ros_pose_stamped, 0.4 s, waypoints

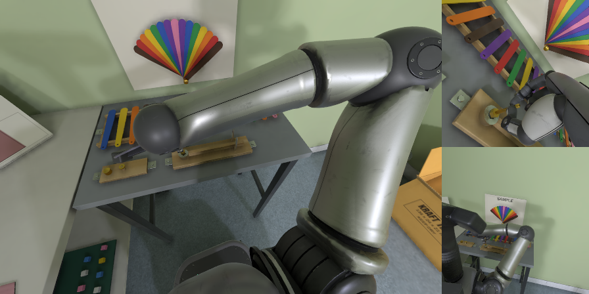R 402 -16 62, 6 -5 -100, 98 -19 7, 0, tips 15 33 90, 16 46 91, 5 38 53, -8 36 47. Base. Camera 121 -26 390, 58 -21 -79, -34 -94 0
pose: {position: {x: 0.4016, y: -0.0162, z: 0.0625}, orientation: {x: 0.771, y: 0.635, z: 0.008, w: 0.040}}
gripper: {position: 0.0000}
thumb: {thumb_x: 0.0148, thumb_y: 0.0327, thumb_z: 0.0899}
index: {index_x: 0.0160, index_y: 0.0462, index_z: 0.0912}
middle: {middle_x: 0.0054, middle_y: 0.0378, middle_z: 0.0529}
ring: {ring_x: -0.0085, ring_y: 0.0356, ring_z: 0.0471}
base: {forward: 0.0000, left: 0.0000, turn_left: 0.000}

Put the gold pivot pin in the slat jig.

pose: {position: {x: 0.4014, y: -0.0165, z: 0.0588}, orientation: {x: 0.771, y: 0.635, z: 0.008, w: 0.040}}
thumb: {thumb_x: 0.0152, thumb_y: 0.0362, thumb_z: 0.0883}
index: {index_x: 0.0166, index_y: 0.0423, index_z: 0.0891}
middle: {middle_x: 0.0055, middle_y: 0.0378, middle_z: 0.0528}
ring: {ring_x: -0.0085, ring_y: 0.0353, ring_z: 0.0474}
base: {forward: -0.0002, left: 0.0003, turn_left: 0.000}
